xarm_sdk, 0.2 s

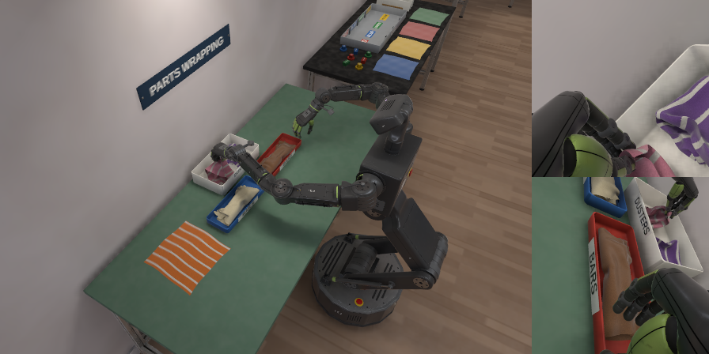R 494 -170 113, 1 0 -100, 51 86 1, 42, tips 15 18 124, 21 75 125, 4 75 125, -13 76 122, -28 78 109. L 771 182 93, 30 -9 -95, -91 27 -31, 0, tips 14 -37 125, 22 -51 126, 4 -52 127, -12 -47 121, -28 -49 109. Base. Camera -155 1221 1407, 37 -58 -73, -85 -53 -1
right.set_servo_cartesian([494.1, -169.5, 112.6, 179.7, 0.3, 149.6])
right.set_gripper_position(369)
right.move_thumb(15.0, 18.3, 124.4)
right.move_index(21.2, 74.9, 125.3)
right.move_middle(3.9, 74.9, 125.3)
right.move_ring(-12.6, 75.6, 121.6)
right.move_little(-27.9, 77.5, 109.1)
left.set_servo_cartesian([770.5, 181.7, 93.1, -161.9, 0.1, -106.4])
left.set_gripper_position(1)
left.move_thumb(14.4, -36.6, 125.3)
left.move_index(22.4, -51.2, 126.0)
left.move_middle(3.8, -52.3, 126.6)
left.move_ring(-12.4, -47.3, 121.3)
left.move_little(-28.0, -49.0, 108.7)
base.move(0.0, 0.0, 0.0)

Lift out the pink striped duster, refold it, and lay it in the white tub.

right.set_servo_cartesian([494.3, -169.5, 112.3, 179.7, 0.3, 149.6])
right.set_gripper_position(372)
right.move_thumb(14.9, 18.4, 124.4)
right.move_index(20.9, 75.8, 125.4)
right.move_middle(3.9, 75.6, 125.9)
right.move_ring(-12.9, 76.2, 121.5)
right.move_little(-27.9, 77.7, 109.1)
left.set_servo_cartesian([765.2, 186.5, 124.8, -161.3, -0.2, -104.4])
left.set_gripper_position(0)
left.move_thumb(17.2, -58.9, 117.1)
left.move_index(20.0, -38.4, 121.3)
left.move_middle(4.4, -45.5, 123.5)
left.move_ring(-12.4, -47.1, 121.2)
left.move_little(-27.9, -49.5, 109.2)
base.move(0.0, -0.1, 0.0)
